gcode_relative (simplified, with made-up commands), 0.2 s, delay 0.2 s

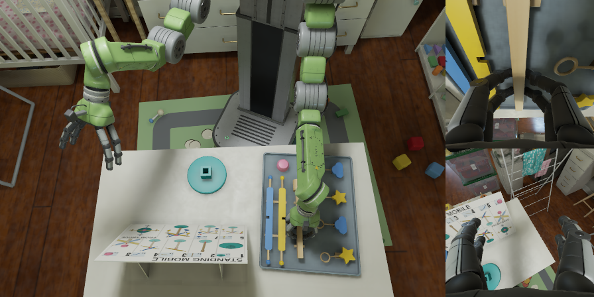R 727 -197 419, 71 0 -71, 0 -100 0, 126, tips 18 -74 147, 18 74 147, -18 74 147, -18 -74 147. L 614 393 26, 27 10 -96, -34 94 0, 11, tips 19 12 147, 18 -16 147, -18 -15 146, -18 13 146. Base. Camera 871 306 1201, -34 -22 -91, -42 91 -7

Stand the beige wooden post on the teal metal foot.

T2 G91 G1 X-0.1 Y-0.2 Z2.5 A0.0 B0.0 C0.0 S0.0
T2 M100 (thumb) 0.1 1.0 0.5
T2 M100 (index) 0.0 -1.7 2.1
T2 M100 (middle) 0.0 -0.9 1.0
